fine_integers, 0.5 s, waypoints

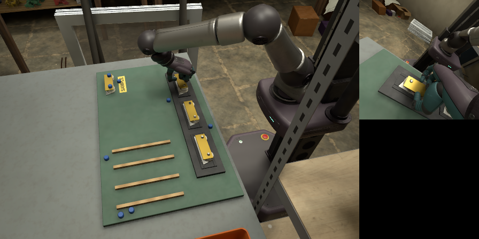R 462 -128 44, 0 -7 -100, -100 -1 0, 16, tips 17 25 107, 17 68 108, 6 45 63, -10 42 56, -22 42 51. Base. Camera 655 669 737, -15 -65 -75, -97 23 1
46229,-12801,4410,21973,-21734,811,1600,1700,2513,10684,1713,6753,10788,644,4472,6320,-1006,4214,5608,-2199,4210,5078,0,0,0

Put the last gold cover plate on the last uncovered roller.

46245,-12854,3886,21987,-21731,808,72,1702,3203,10392,1810,6062,10495,645,4474,6311,-1056,4161,5651,-2128,4131,5107,-1,-1,0
